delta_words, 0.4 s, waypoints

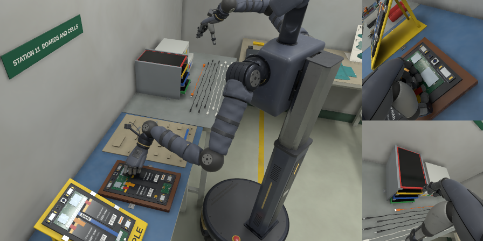R 156 529 1401, 0 100 0, -67 0 74, 96, tips 15 -12 123, 21 106 124, 4 106 125, -13 107 122, -28 104 102. L -182 940 832, -13 99 4, 41 1 91, 14, tips 18 -27 106, 17 -67 108, 7 -44 74, -10 -40 66, -21 -39 59. Base. Camera 957, 3 61 79, 100 -5 0

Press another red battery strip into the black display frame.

R right 0 L right 0 close 7t500495500i501506500m500500500r500500500l500500500
